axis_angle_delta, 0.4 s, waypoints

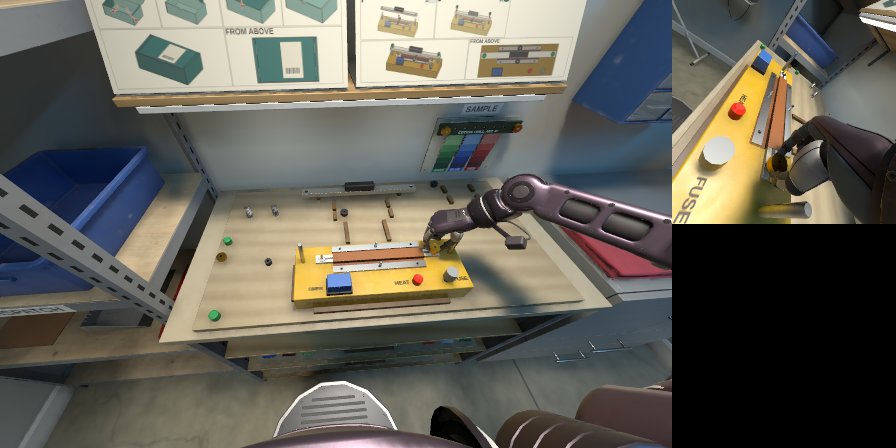R 422 -264 106, 0 0 -100, 33 94 0, 10, tips 11 23 104, 15 55 106, 6 38 58, -9 35 52, -18 34 47. Base. Camera 129 -9 542, 66 -4 -75, -7 -100 0

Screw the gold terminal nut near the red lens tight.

position: 0.0 0.0 0.0; gripper: 1.7; thumb: 0.4 -0.5 0.0; index: -0.3 0.5 0.0; middle: 0.0 0.0 -0.1; ring: 0.0 0.0 0.0; little: 0.0 0.0 0.0
